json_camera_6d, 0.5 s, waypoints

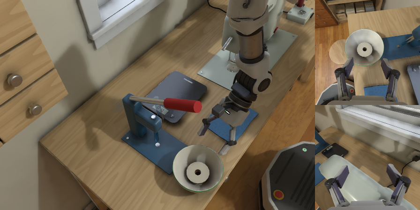R 333 -462 989, -77 34 54, 6 -80 59, 96. L 159 107 792, -42 82 40, -62 -58 53, 74. Camera 818, -8 -62 -78
{"right": {"position": [0.333, -0.462, 0.989], "rotation": [-0.635, -0.489, -0.598, 0.064, -0.805, 0.590], "gripper": 0.096}, "left": {"position": [0.159, 0.107, 0.792], "rotation": [-0.667, 0.025, -0.745, -0.618, -0.578, 0.534], "gripper": 0.074}}

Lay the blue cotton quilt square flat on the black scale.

{"right": {"position": [0.334, -0.462, 0.987], "rotation": [-0.633, -0.488, -0.601, 0.062, -0.806, 0.589], "gripper": 0.096}, "left": {"position": [0.173, 0.047, 0.870], "rotation": [-0.373, 0.118, -0.920, -0.898, -0.294, 0.326], "gripper": 0.043}}
